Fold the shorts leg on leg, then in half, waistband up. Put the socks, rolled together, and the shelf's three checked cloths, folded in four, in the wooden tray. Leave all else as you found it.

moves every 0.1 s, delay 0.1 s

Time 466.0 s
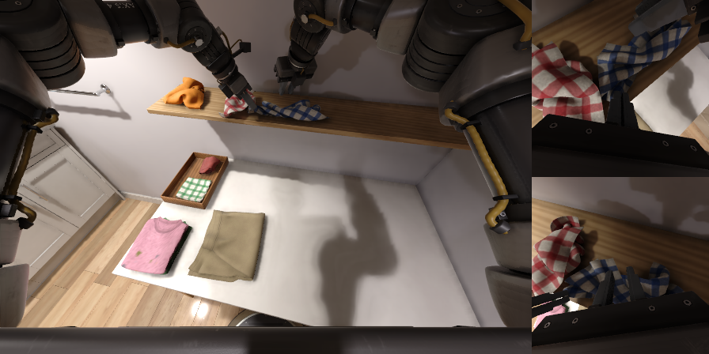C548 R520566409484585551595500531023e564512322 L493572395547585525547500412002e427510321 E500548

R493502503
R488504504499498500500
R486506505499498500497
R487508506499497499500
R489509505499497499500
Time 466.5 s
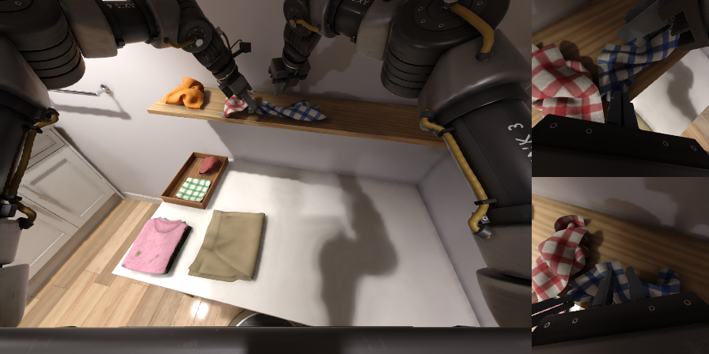C548 R514568412482586548594500535020e554516323 L493572395547585525547500412002e427510321 E500548

R492511504499497500500
R494512503499497500500
R495511502
R497508501500499500500
hold
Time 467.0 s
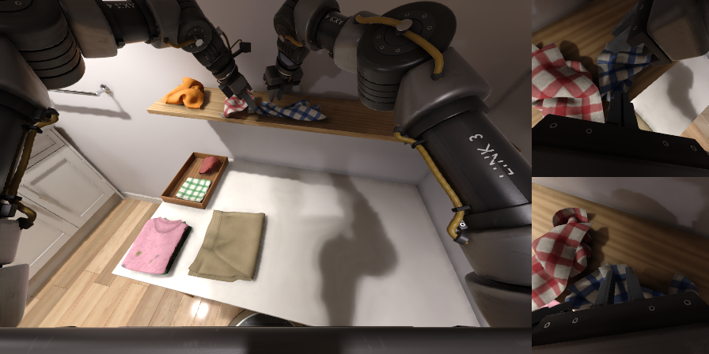C548 R511574413481587546592501538020e549520324 L493572395547585525547500412002e426510321 E500548

hold
hold
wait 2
R500505501
R500510502500500499500
R500512502
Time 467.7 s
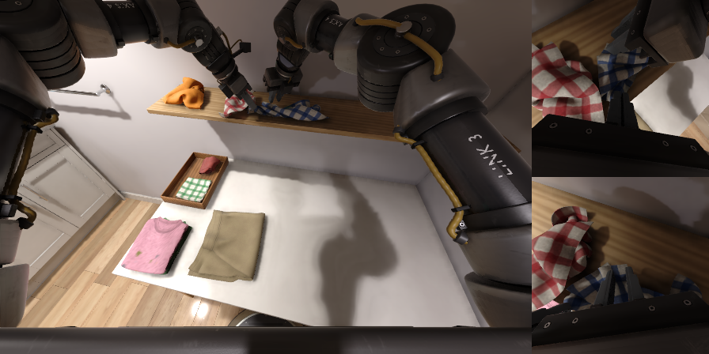C548 R511576414480587546592500539020e549522324 L493572395547585525547500412002e427510321 E500548

R499511501
R500507501
hold
hold
hold
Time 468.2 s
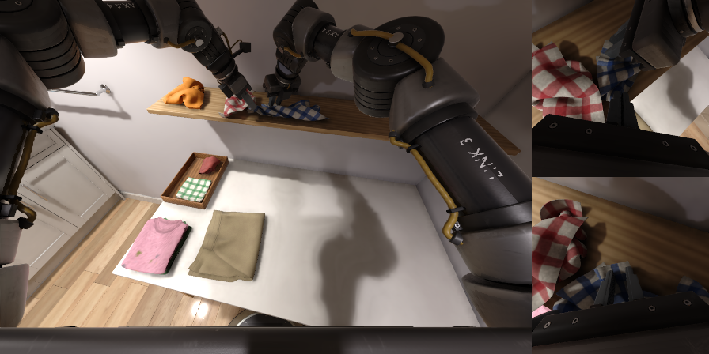C548 R511579415481587546592500539020e549523325 L493572395547585525547500412002e426510321 E500548

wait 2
R500501500
R500502500500499500500
hold
R500503501
R500503501500500500500
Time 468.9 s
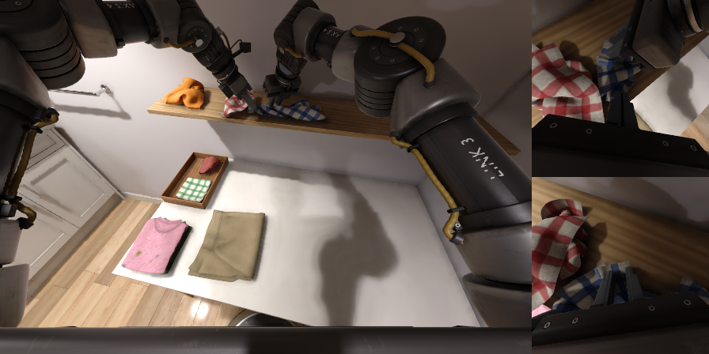C548 R511579415480587546592500540020e550523325 L493572395547585525547500412002e426510321 E500548

hold
R500503501500500500497
hold
R500504501
R500504501500500500497
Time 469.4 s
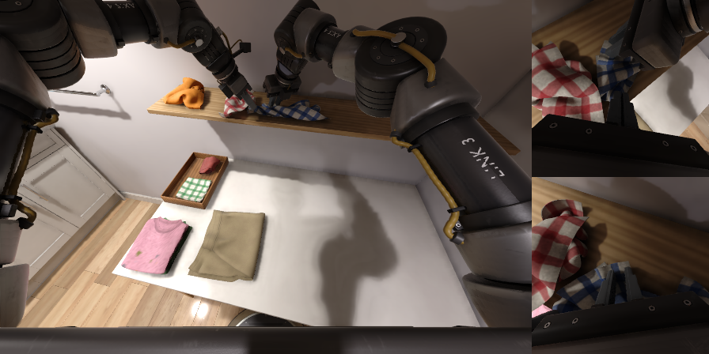C548 R511579415480586546592500540017e550523326 L493572395547585525547500412002e426510321 E500548

hold
R501504501499500499497
hold
R500504501500500499497
R500504501500500500500
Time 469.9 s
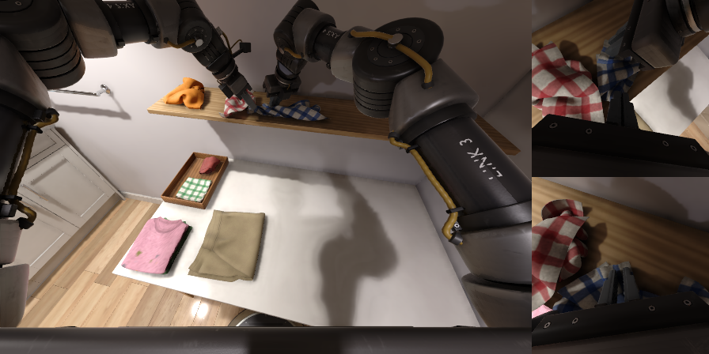C548 R511579415480587546592500540007e550524325 L493572395547585525547500412002e427510321 E500548

R501504501500500500497
hold
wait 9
R501505502
R501504501
R501504501
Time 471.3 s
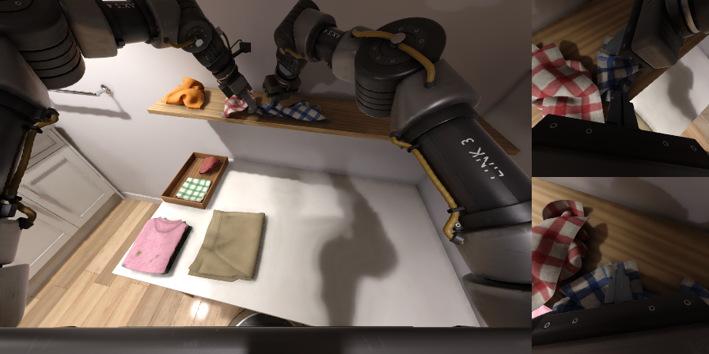C548 R510579415480586546592500540000e550524326 L493572395547585525547500412002e427510322 E500548

hold
hold
R501505501
hold
hold
R501504501
hold
hold
R501505501
hold
R501504501
hold
hold
R501505501
hold
R501504501
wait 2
R501505501
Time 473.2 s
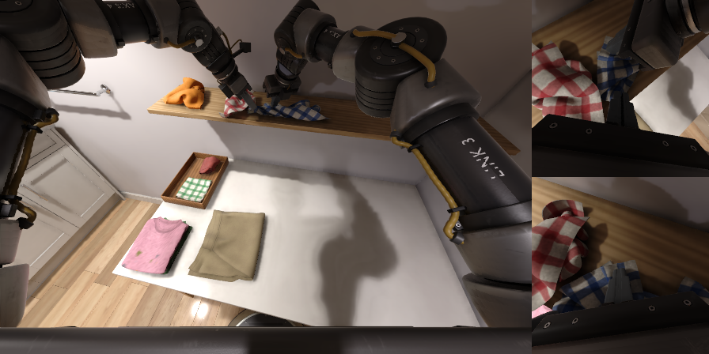C548 R510579415480586546592500540000e550523326 L493572395547585525547500412002e427510321 E500548

hold
R501504501
hold
hold
R501505501
hold
R501504501
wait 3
R501499501
R501497502499501499513
R502494503499501499500
R502492502499500500521
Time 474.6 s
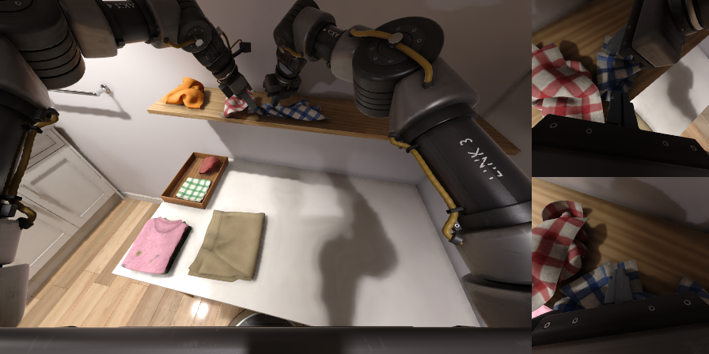C548 R511579415481587546592500539000e546524324 L493572395547585525547500412002e426510321 E500548

R504492503500499500500
R505496504
R505501504500499500500
R503503503
hold
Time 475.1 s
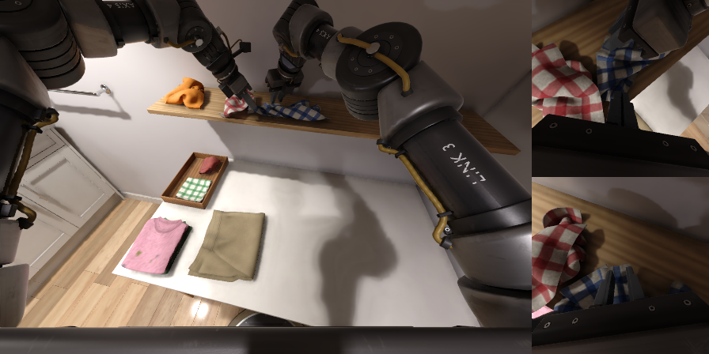C548 R513577417480587545592500540021e544525325 L493572395547585525547500412002e426510321 E500548

hold
hold
hold
hold
hold
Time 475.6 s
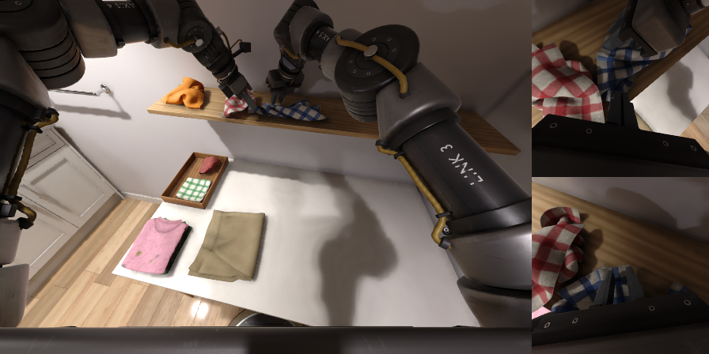C548 R513577417480587545592500540021e544525325 L493572395547585525547500412002e427510321 E500548

hold
R501501499
hold
hold
hold
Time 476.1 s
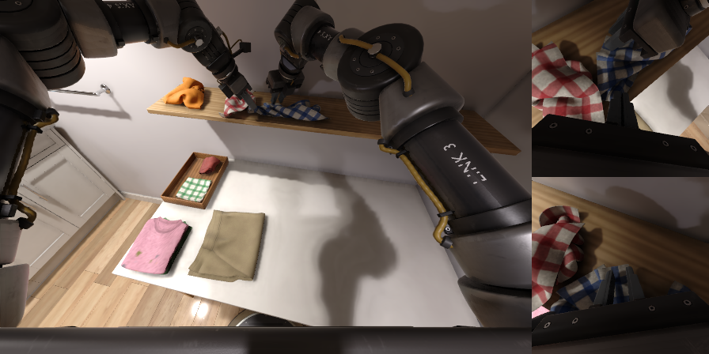C548 R513577417480587545592500540021e545525325 L493572395547585525547500412002e426510321 E500548

hold
R499501501
R499503501501500500500
R499505500
R500504500
hold
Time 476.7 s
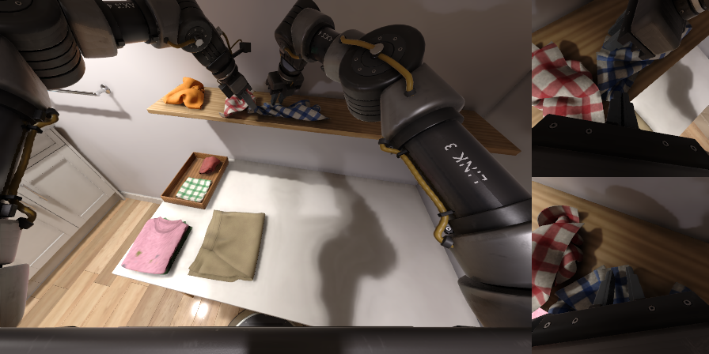C548 R513579417480587546592500540021e546526325 L493572395547585525547500412002e427510321 E500548

R499500500
R499500500
hold
hold
hold
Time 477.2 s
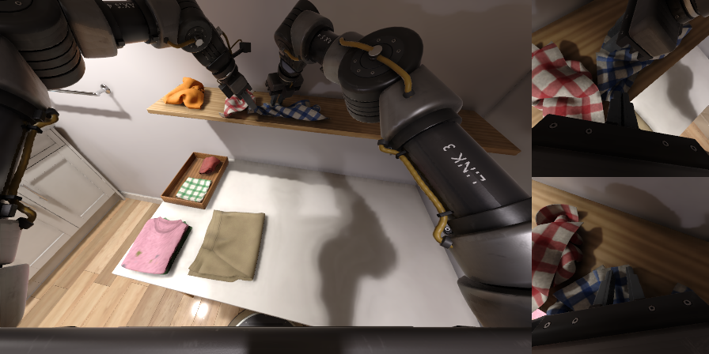C548 R513579417480587546592500540021e546526325 L493572395547585525547500412002e427510321 E500548

R500501500
R500503501501499500500
R499503501
R499504501500500500500
hold
R499504501499500500497
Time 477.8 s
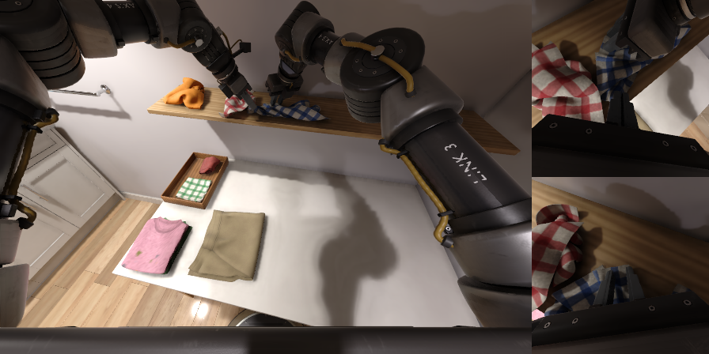C548 R512579418479586546591500541021e546526326 L493572395547585525547500412002e426510321 E500548

R500504501500500500496
R500504501500500499508
R500504501500500499497
hold
R500504501499500500500
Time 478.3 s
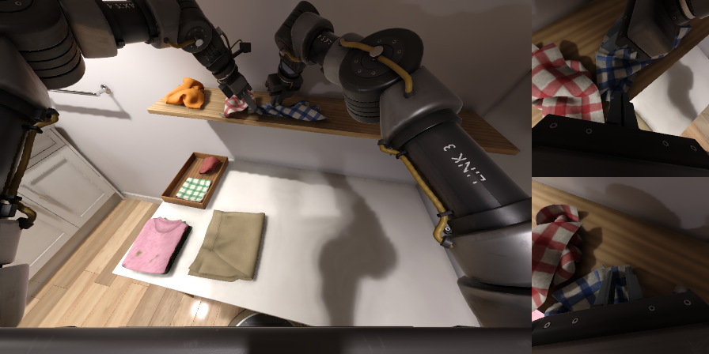C548 R513579418480586547591499541018e546526326 L493572395547585525547500412002e426510321 E500548

hold
R500504501500500500497
R500504501
R500504501499500500497
hold
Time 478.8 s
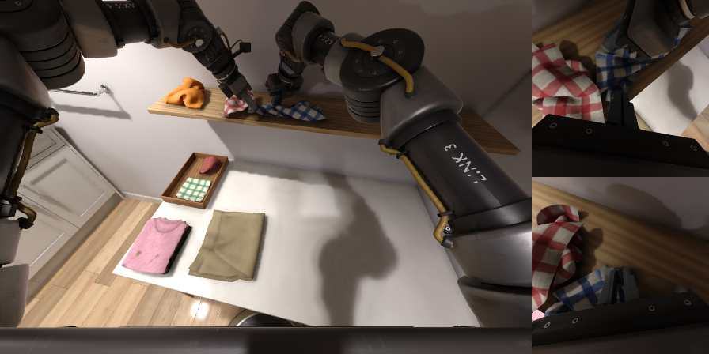C548 R512579418479586546591500541008e546526326 L493572395547585525547500412002e427510321 E500548

R500505501500500499497
hold
hold
R500504500
hold
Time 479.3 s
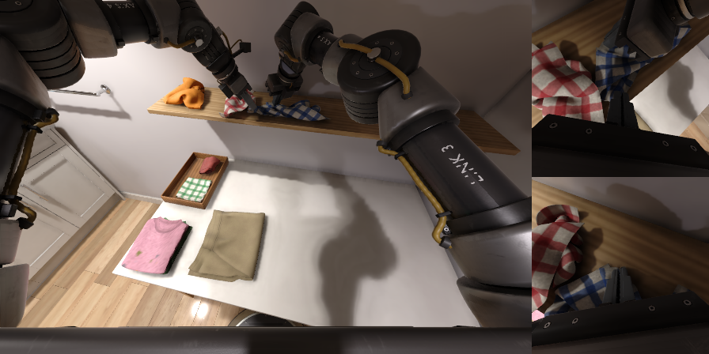C548 R512579418480586547591499541002e546527326 L493572395547585525547500412002e427510321 E500548

hold
hold
R501499499499501500497 L501498500
R503492498499502500500 L501495499
R504484496499503500500 L502492497
R506478493499504500504 L502490496
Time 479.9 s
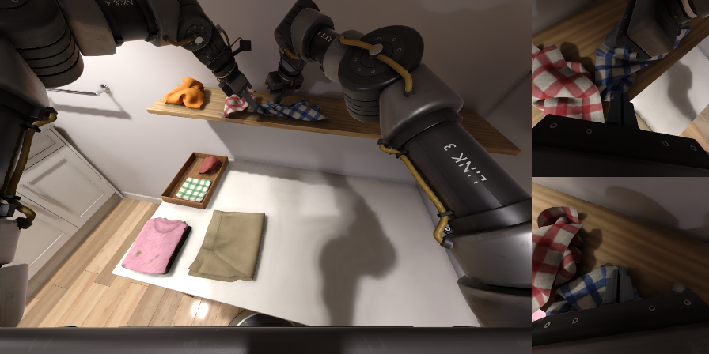C548 R513576417481587546592500539002e545524324 L493570394547585525547500412002e427509320 E500548

R507478491500504500500 L501490494
R509479490501503500500 L501490494
R511480488501503501500 L502491494
R513480488501503501500 L502491494
R514482486500503500500 L501492493
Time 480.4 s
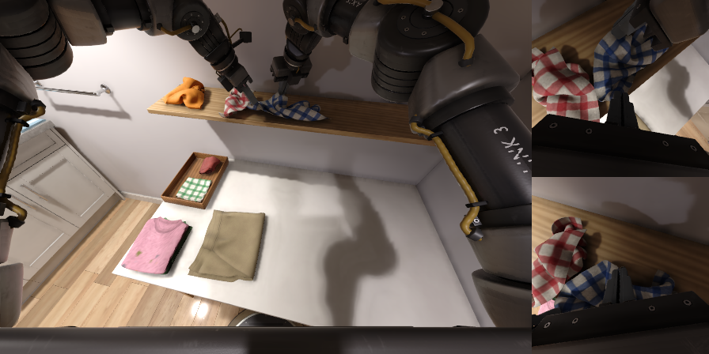C548 R518565412483586549595500533002e557514323 L494565392547585525547500412002e426506318 E500548

R513483484500503500500 L500491492
R512483484501503501500 L499491491
R512485484501503501500 L500492490
R513487483500503500500 L501493491
R513489483499503500500 L501492491
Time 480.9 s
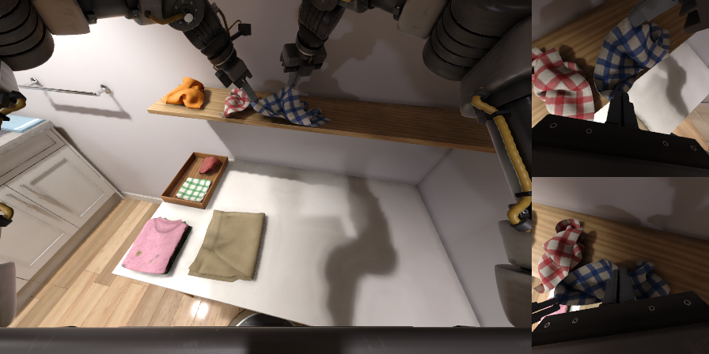C548 R525556403486585551596500527002e571506319 L494561387547585525547500412002e423502316 E500548

R512489482499503500500 L501492490
R511489480499502500500e518485489 L500492488499499501500
R511488479499502500500e517483487 L500492488
R512489478499503500500e516484487 L500491487
R511490477499503499500e515483486 L500492486499499501500
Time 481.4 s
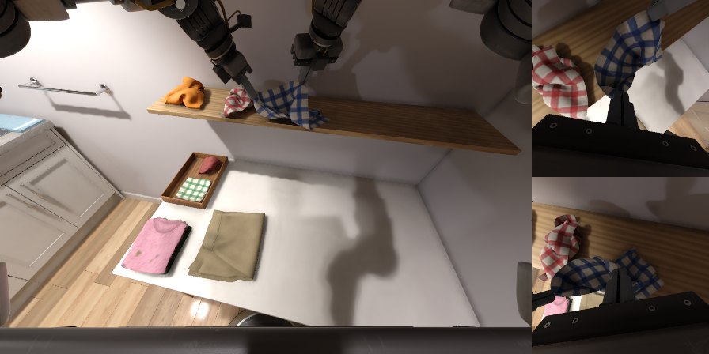C548 R532550393488586550597500522002e581498313 L494556381546585525548500412002e421499313 E500548

R511492477498502499500e514482484 L501493486
R510493477498502500500e513483484 L501494486
R509494477499503500500e513488486 L500495486500499501500
R508495477499503500500e513491488 L500496485
R507498477498502500500e511490488 L501498484499500501500
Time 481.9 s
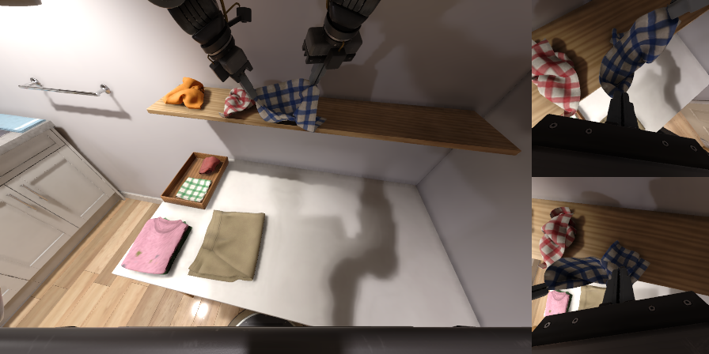C548 R536547382491586550598500518002e587492307 L494553374544586525550500413002e419496311 E500548

R507500476498502500500e510488486 L501501484499500501500
R506503475498502499500e510491488 L500502483499499501500
R506505474497502499500e511495491 L500503482499499501500
R505506474497502500500e511496492 L500504481499499501500
R504509474497502500500e510494490 L501506481499499501500
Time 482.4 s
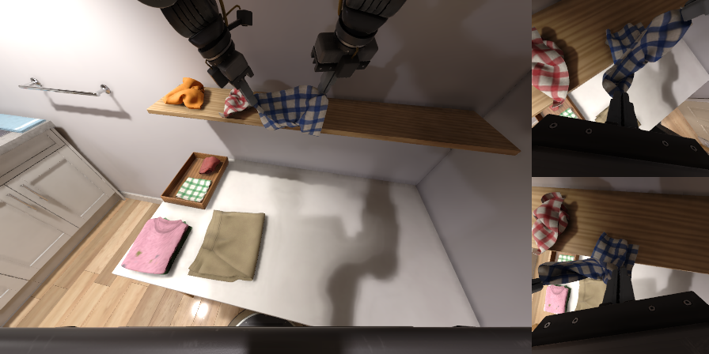C548 R540548367493588546599500514002e595487300 L494555364542587525551500414002e415494308 E500548

R504510474497501500500e507492488 L501507480
R503511474497501500500e507494489 L501508480499500501500
R503511475497502500500 L500509481499499502500
R503512479498502499500 L500509482
R503513483497502499500 L501510483499500501500
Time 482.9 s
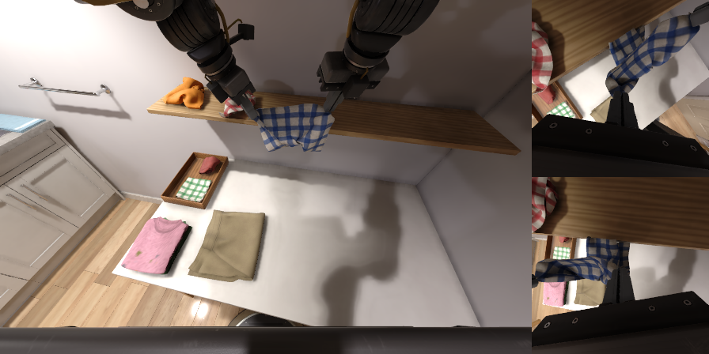C548 R542554354495590543599500511002e599484295 L495559354539589524552500415002e412493307 E500548

R502514485 L501511484499500501500
R501515486497501500500 L501512486499499501500
R501517487 L501513486
R502518488498500500500 L501515486499500501500
R502521489497500500500 L501517486
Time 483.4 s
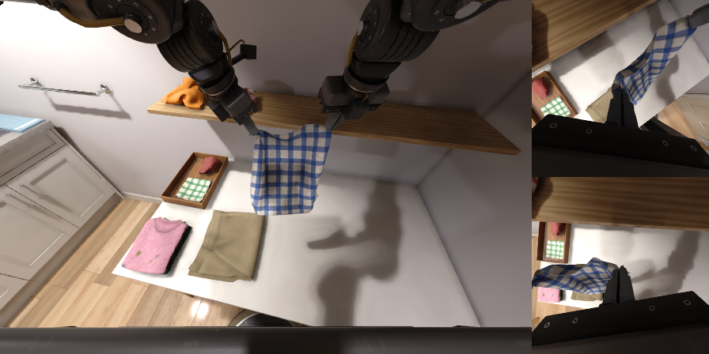C548 R543563347496592539600500510002e601487297 L495566346538590523553500415002e411495307 E500548

R501523489497501500500 L501518487
R501525490498501500500 L501520488499499501500
R500526491498500500500 L501522488e504504505
R501527493497500500500 L501523488
R501527494e497510511 L501522489
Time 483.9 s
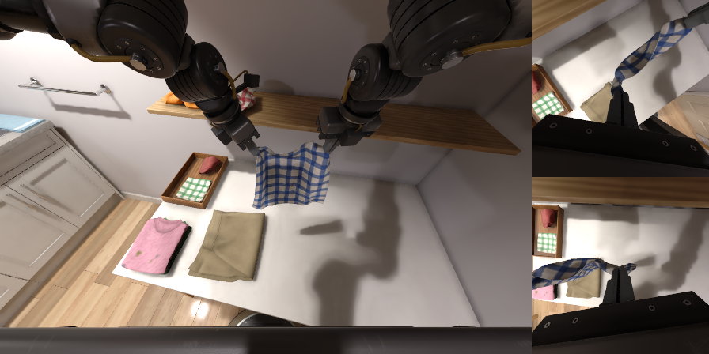C548 R543575342497593536600500509002e602491301 L496576340536590523554500416002e412497309 E500548

R500522496499501500500 L501519492
R499515498499500500500 L501513495500500501500
R500508499499500500500 L500507496
hold
hold
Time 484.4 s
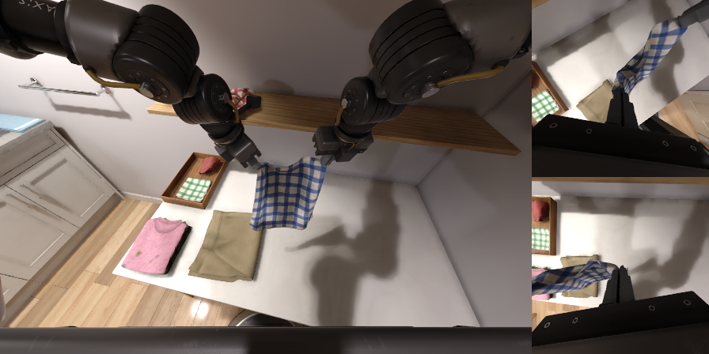C548 R543584340497594533600500508002e601496305 L496583336535591523554500416002e413500312 E500548

L500499500
hold
hold
hold
R499500500
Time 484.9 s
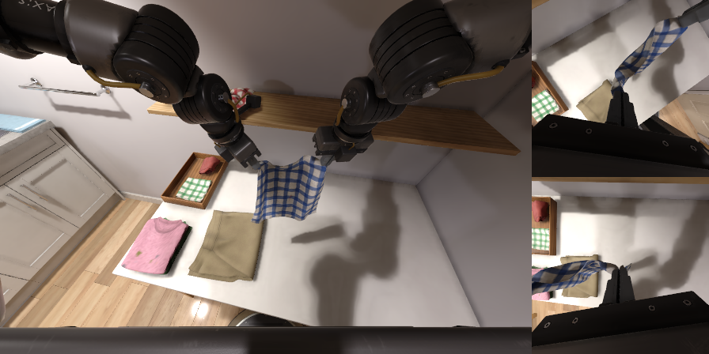C548 R543584341497594533600500508002e601496305 L496583336535591523554500416002e413500312 E500548

L501500500
hold
hold
hold
hold
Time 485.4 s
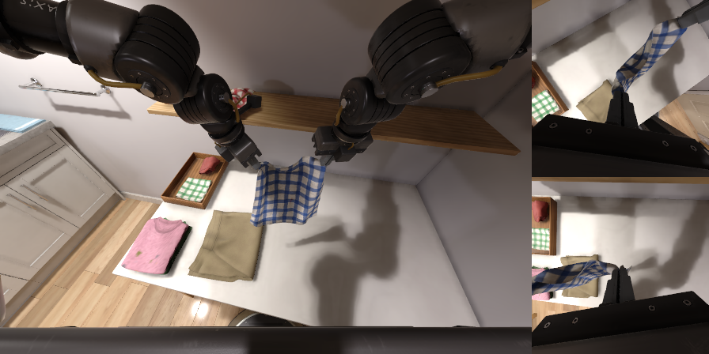C548 R543584341497594533600500508002e601496305 L496583336535591523554500416002e413500312 E500548

hold
R500499500 B500500499
B500500490
B500500474
R502500500 B500500457
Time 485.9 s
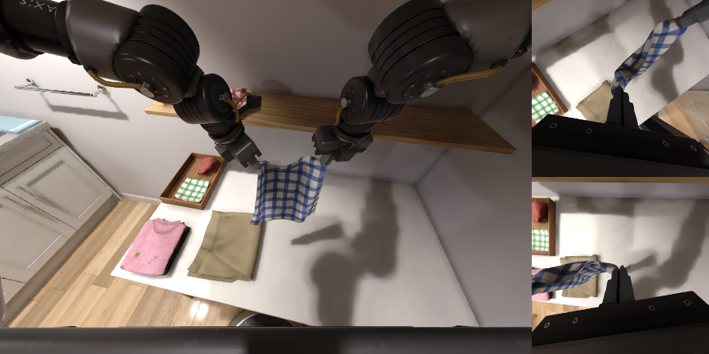C548 R543584341497594533600500508002e600496306 L496583336536591523554500416002e413500312 E500548

L503499500 B500500443
R504500499 L504499500 B500500437
R503500499 B500500438
L500500499 B500500445
B500500457
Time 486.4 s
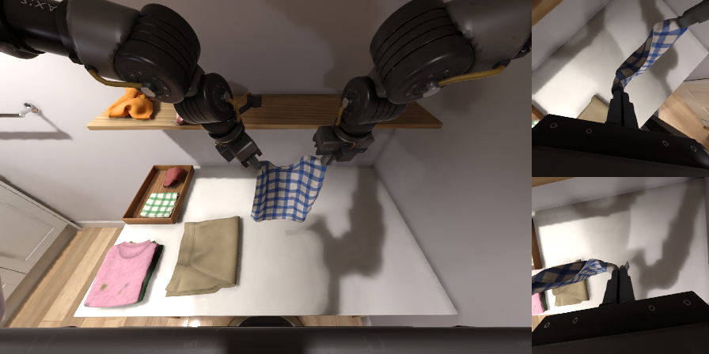C548 R543584341496594533600501508002e599496307 L496583337535591523554500416002e411500310 E500548

B500500474
R497500500
R497500500 L497500500
hold
hold
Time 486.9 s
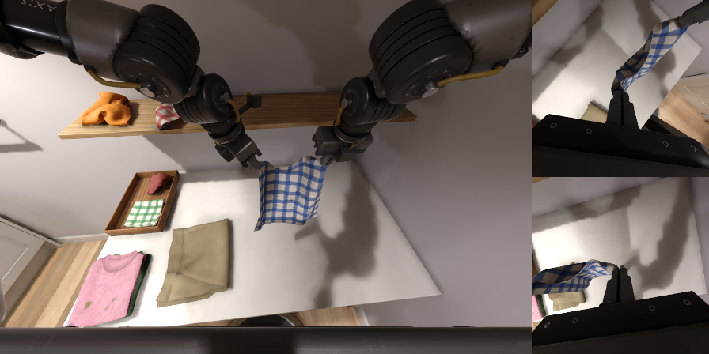C548 R543584341497594533600500508002e601496305 L496583336536591523554500416002e413500312 E500548

hold
R501500500
hold
hold
hold
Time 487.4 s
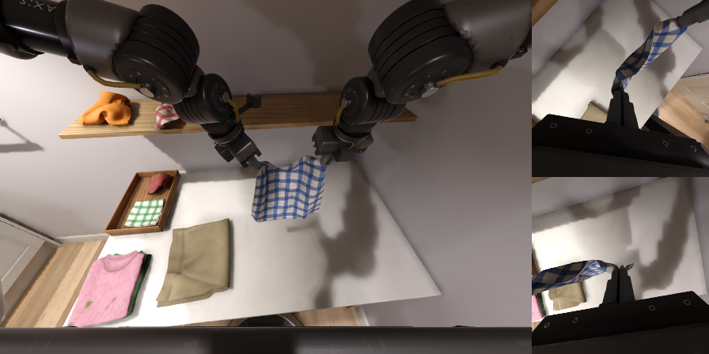C548 R543584341497594533600500508002e601496305 L496583336535591523554500416002e413500312 E500548

hold
hold
R501504502 L500504502
R501509505 L498509505500501500500
R501514509501500500500 L497515509500502500500
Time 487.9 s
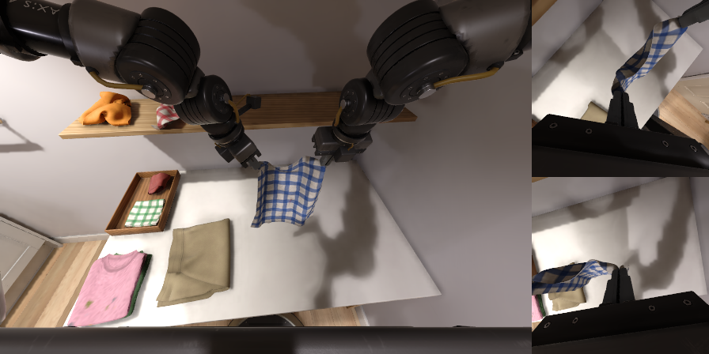C548 R543586342497594533600500508002e601497307 L496585338535591523554500416002e413502314 E500548

R501517512 L496518511500502500500
R501519512501500500500 L496519512500502500500
R502519511 L496519511500503500500
R502518511 L496519511
R501518511502500500500 L496519511501502500500
